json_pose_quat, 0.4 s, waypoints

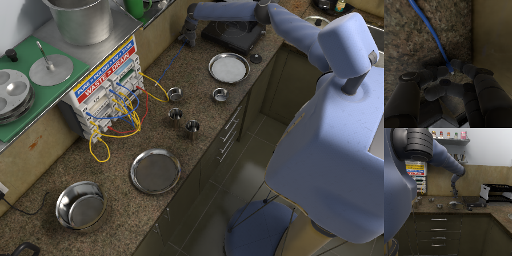R 1034 -630 18, 32 -33 -89, 86 -29 42, 0, tips 0 -10 166, 15 15 178, -15 -25 119. Base. Camera 107 768 1502, 30 -47 -83, -84 -54 0
{"arm": {"position": [1.034, -0.630, 0.018], "rotation": [0.234, 0.803, 0.546, 0.040], "gripper": 0.000, "thumb": [0.000, -0.010, 0.166], "index": [0.015, 0.015, 0.178], "middle": [-0.015, -0.025, 0.119]}, "base": [0.000, 0.000, 0.000]}

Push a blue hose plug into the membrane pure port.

{"arm": {"position": [1.034, -0.631, 0.016], "rotation": [0.233, 0.803, 0.547, 0.037], "thumb": [0.000, 0.010, 0.158], "index": [0.015, -0.002, 0.172], "middle": [-0.015, -0.026, 0.119]}}
